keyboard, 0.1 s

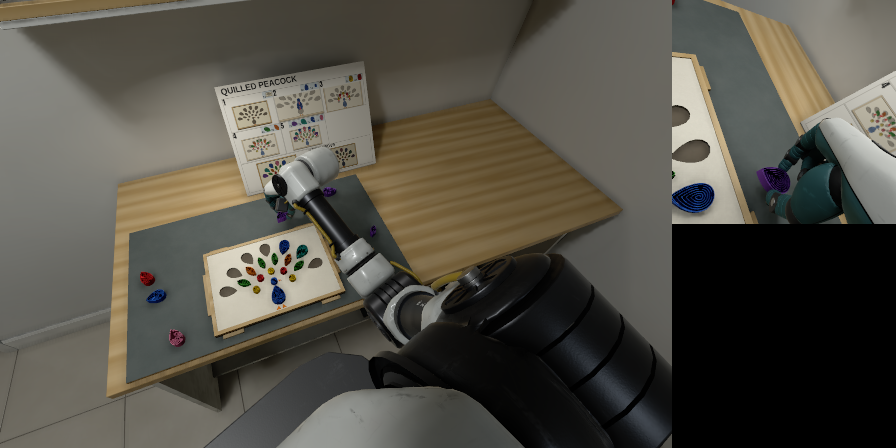R -131 633 515, 0 100 1, -86 0 51, 11, tips 15 30 124, 15 67 125, 7 44 69, -10 41 61, -21 40 55. Base. Head -40 52. Camera 700, 1 80 60, 100 -1 0

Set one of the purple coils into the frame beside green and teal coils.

> d17 s23 e4 x11
